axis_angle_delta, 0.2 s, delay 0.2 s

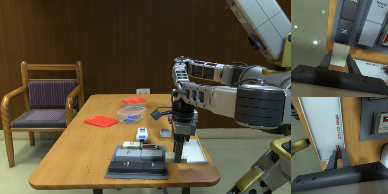R 330 -148 24, 0 0 -100, 100 -5 0, 14. L 405 75 64, 10 -2 -99, -16 -99 0, 45. Base. Camera 593 825 438, -11 -97 -23, -99 12 0

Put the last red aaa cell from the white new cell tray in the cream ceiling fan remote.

right position: -0.3 0.0 0.1; rotation: 0.09 0.00 -1.00 4.1
left position: 0.0 0.0 0.0; rotation: -0.34 0.26 0.90 0.1; gripper: 3.5
base: 0.0 0.0 0.0
